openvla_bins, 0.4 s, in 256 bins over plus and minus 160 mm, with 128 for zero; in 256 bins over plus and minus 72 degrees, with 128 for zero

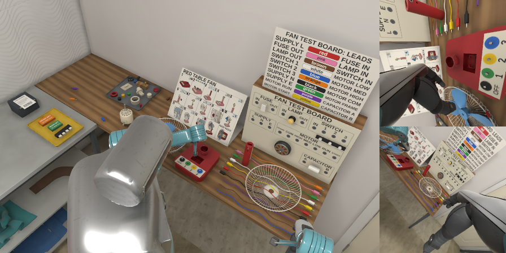R 314 358 937, -6 72 69, 44 -60 67, 96, tips 15 -12 123, 21 106 124, 4 106 125. L 1 68 1542, -61 20 77, -76 13 -63, 30, tips 15 -13 125, 16 -74 125, 6 -44 74. Base. Camera 1281, 2 -70 -71

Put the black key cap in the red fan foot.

128 128 128 128 128 128 255 128 128 128 128 128 128 128 128 128 93 117 120 126 133 128 49 128 125 128 127 128 128 128 128 128 128 128 128
